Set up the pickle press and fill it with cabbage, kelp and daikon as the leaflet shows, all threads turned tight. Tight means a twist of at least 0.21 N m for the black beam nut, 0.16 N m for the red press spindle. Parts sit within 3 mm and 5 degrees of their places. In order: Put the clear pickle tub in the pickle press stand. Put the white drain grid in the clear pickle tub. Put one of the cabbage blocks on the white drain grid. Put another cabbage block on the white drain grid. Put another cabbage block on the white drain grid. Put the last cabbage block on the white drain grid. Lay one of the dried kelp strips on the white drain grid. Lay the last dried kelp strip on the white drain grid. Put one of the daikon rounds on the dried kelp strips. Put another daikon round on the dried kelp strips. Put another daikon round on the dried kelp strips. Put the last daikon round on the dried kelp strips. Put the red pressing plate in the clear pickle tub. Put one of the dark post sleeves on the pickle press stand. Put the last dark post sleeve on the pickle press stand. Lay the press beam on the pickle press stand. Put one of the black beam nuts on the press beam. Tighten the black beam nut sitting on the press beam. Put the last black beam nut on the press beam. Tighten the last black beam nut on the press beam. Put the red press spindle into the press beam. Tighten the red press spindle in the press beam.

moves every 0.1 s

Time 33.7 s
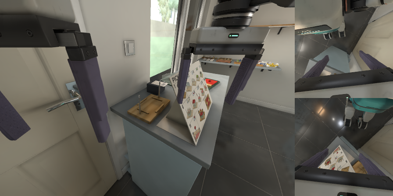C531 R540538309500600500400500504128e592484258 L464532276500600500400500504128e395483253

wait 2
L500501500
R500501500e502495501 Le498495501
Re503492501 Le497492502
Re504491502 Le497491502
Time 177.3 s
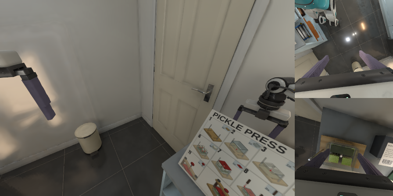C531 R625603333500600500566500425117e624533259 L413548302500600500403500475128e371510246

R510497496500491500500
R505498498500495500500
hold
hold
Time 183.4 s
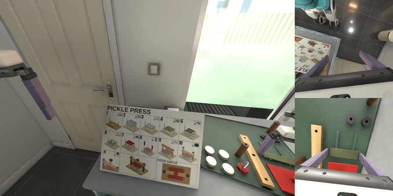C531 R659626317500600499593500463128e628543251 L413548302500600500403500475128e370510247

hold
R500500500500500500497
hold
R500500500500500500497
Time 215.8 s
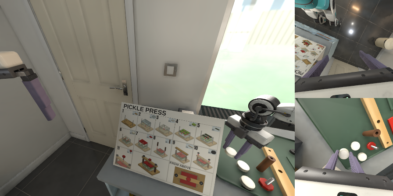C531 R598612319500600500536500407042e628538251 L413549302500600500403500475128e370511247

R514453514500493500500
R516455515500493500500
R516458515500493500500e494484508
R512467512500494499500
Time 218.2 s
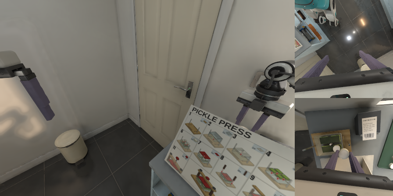C531 R606588327500600500548500412042e626529253 L412549301500600500403500475128e371511249

B500500536
L501500501 B500500524
R501501499 B500500511
R502501499 L501500501
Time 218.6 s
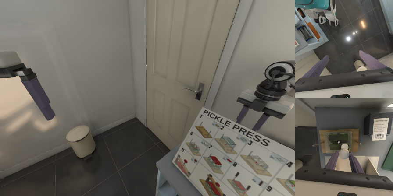C531 R606588327501600500548500412042e626529255 L413549302500600500403500475128e370510247

hold
hold
hold
R507508505500497500500
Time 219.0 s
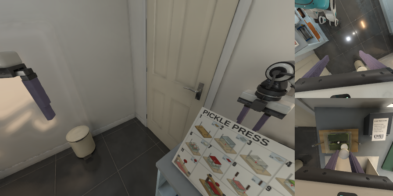C531 R607589327500600501548500413042e626529254 L413549302500600500403500475128e370510247

R515517510500494500500
R522525515500491500500
R526528519500490500500
R522524516500491500500
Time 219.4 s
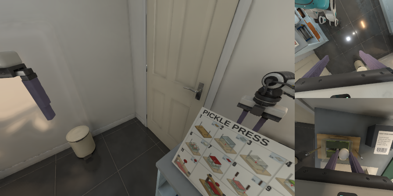C531 R616600334500600500559500420042e624533258 L413549302500600500403500475128e370510247

R515516510500494500500
R508508505
R502502502501499499500
hold
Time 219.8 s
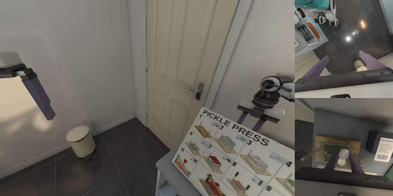C531 R619603336500600500563500422042e622535261 L413549302500600500403500475128e370510247

hold
hold
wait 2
R499502500
R498505500
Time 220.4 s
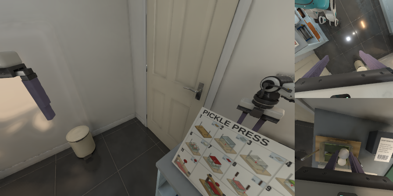C531 R619603336500600500563500422042e623535260 L413549302500600500403500475128e370510247

R498508500
R499511500
R500515500
R500518500
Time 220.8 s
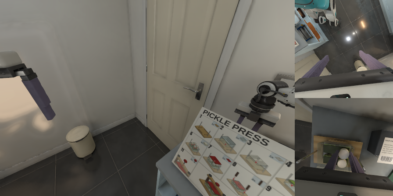C531 R619609336500600500563500422042e623536261 L413549302500600500403500475128e370510247

R500516500
R500512500
R500506500
R500501500500500500505
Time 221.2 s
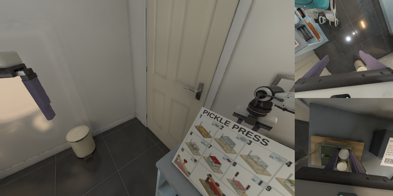C531 R619613336500600500563500422042e623538261 L413549302500600500403500475128e370510247

hold
hold
hold
hold
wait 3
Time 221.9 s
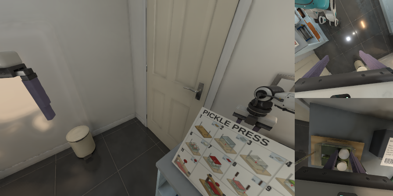C531 R619613336500600500563500422047e623538261 L413549302500600500403500475128e370510247

R500494500
R500488500
R500481500
R500477499
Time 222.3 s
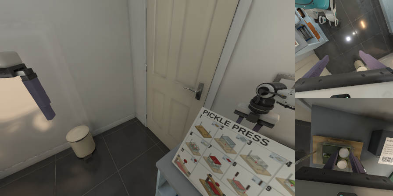C531 R619608336500600500563500422047e623537261 L413549302500600500403500475128e370510247

R497469496499497500500
R493463492499495500509
R488464484500494500500
R484471478500495500500e509489483
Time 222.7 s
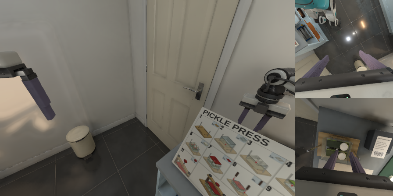C531 R616594332500600500568500426047e624532257 L413549302500600500403500475128e370510247

R486484481500496501500
R490496487499497501500
R495502493
hold
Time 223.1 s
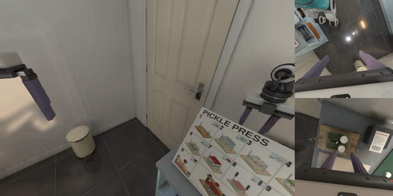C531 R611590326500600500571500429056e627531253 L413549302500600500403500475128e370511247

hold
hold
B500500497
B500500488
